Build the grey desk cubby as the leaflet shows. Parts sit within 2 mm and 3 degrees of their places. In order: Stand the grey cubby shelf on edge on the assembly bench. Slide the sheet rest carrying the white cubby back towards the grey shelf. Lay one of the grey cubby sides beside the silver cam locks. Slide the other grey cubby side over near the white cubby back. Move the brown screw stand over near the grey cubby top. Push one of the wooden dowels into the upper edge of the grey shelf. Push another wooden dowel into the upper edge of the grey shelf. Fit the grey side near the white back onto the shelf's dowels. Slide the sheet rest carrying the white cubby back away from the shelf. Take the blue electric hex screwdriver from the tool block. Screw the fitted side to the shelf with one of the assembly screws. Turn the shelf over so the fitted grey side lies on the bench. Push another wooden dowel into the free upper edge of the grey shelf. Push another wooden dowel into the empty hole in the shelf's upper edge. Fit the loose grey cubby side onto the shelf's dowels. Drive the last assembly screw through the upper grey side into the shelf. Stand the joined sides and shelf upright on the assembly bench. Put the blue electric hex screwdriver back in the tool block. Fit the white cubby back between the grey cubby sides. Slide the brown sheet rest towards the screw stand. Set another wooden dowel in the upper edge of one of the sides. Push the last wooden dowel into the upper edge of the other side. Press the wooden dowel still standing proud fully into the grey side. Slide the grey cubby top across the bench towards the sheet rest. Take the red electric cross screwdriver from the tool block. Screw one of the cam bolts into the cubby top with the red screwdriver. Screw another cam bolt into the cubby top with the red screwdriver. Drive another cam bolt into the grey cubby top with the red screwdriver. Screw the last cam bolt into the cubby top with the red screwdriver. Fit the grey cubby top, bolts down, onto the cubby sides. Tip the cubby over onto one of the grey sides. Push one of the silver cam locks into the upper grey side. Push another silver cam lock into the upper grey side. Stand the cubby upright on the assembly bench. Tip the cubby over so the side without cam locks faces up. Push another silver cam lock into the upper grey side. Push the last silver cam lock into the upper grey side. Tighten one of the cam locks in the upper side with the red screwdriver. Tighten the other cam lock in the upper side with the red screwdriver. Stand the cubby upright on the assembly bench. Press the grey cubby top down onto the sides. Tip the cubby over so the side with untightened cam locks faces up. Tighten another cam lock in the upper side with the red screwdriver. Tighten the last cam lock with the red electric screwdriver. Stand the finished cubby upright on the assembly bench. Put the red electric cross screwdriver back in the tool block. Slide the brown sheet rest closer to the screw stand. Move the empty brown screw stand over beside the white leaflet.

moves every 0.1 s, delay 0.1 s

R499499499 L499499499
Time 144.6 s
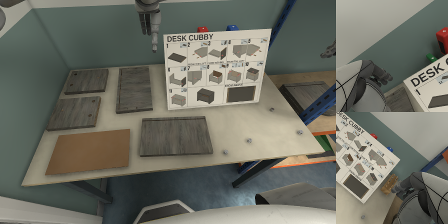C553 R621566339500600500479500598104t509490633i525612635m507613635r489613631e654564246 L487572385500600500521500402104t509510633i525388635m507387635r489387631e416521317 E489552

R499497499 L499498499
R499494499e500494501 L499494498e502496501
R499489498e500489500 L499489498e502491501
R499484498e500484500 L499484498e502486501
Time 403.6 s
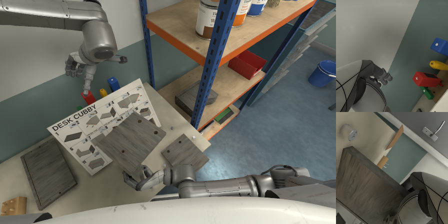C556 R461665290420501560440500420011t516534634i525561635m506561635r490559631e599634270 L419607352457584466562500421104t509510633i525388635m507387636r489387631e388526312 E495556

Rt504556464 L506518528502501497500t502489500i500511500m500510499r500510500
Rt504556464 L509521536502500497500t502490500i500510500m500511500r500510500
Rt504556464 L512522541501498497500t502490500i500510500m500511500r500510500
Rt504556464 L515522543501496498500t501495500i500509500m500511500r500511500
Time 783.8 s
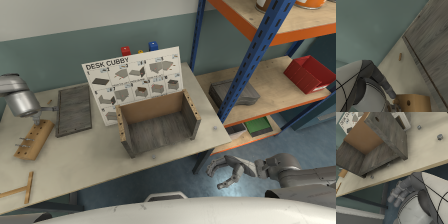C556 R544656279420529447463544581046t514520634i525582635m506582635r488583631e651566270 L347656341464591477554500416005t516465635i517435635m507453580r489456572e354547275 E495556

Lt501493499i500505500
Lt501493499i500505500
L500500499500500500500t501496499i501503500
Lt501493498i501505498m500500499r500500499
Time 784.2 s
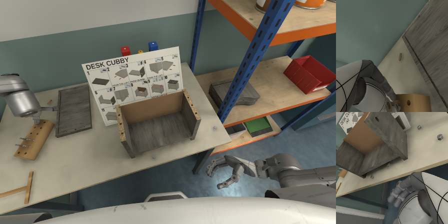C556 R544656279420529447463544581046t514520634i525582635m506582635r488583631e651566270 L347656341464591477554500416000t517460635i517439636m507453580r489456572e354547275 E495556

Lt501490496i502509496m500500496r500500497
Lt501490497
L500500499t501490497m500500497r500500497
Lt501491497m500500497r500500497
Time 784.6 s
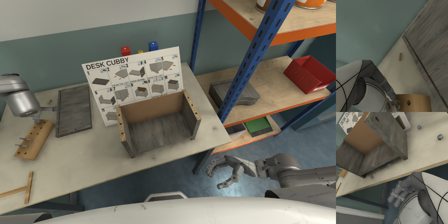C556 R544656279420529447463544581046t514520634i525582635m506582635r488583631e651566270 L347656341464591477554500416000t517459634i518439635m507453577r489456569e354546275 E495556

Lt501491497m500500497r500500497
hold
Lt501491497m500500497r500499497
hold
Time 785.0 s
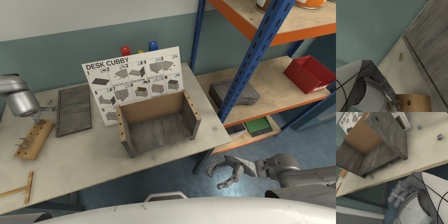C556 R544656279420529447463544581046t514520634i525582635m506582635r488583631e651566270 L347656341464591477554500416000t517459634i518439635m507453574r489456566e354547275 E495556

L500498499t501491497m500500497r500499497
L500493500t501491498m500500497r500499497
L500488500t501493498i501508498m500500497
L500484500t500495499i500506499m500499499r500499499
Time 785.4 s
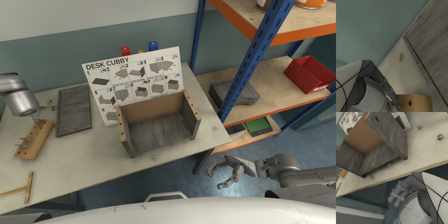C556 R545655279420529447463544581046t514520634i525582635m506582635r488583631e651566270 L347654341464591477554500416000t517459635i518439635m507452570r489455562e354546275 E495556

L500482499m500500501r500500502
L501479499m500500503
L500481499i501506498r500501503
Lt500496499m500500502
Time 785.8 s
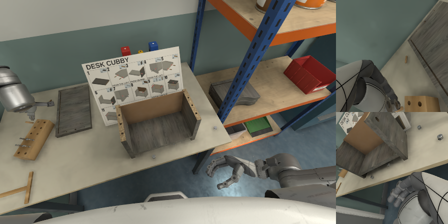C556 R545655279420529447463544581046t514520634i525582635m506582635r488583631e651566270 L347647341464591478554500416000t517456634i518443635m507452571r489455563e353542272 E495556

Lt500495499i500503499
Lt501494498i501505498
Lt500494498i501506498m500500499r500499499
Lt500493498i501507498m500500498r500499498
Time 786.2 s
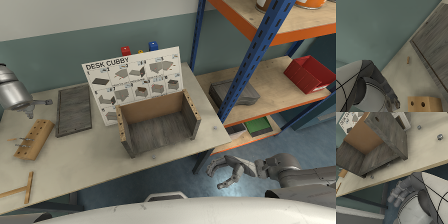C556 R545655279420529447463544581046t514520634i525582635m506582635r488583631e651566270 L347646341464591477554500416000t518455634i518443635m507452572r489455565e353541271 E495556

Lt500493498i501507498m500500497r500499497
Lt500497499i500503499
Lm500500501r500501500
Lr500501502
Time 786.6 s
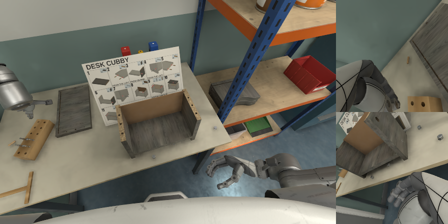C556 R545655279420529447463544581046t514520634i525582635m506582635r488583631e651566270 L347646341464591477554500416000t518456634i518443635m507452570r489454562e353541271 E495556

Lm500500503r500501503
hold
Lt500500499i500498501
Lt497514503i498482504m500500502r500500501
Lt495528504i497464503m500500502r500501503
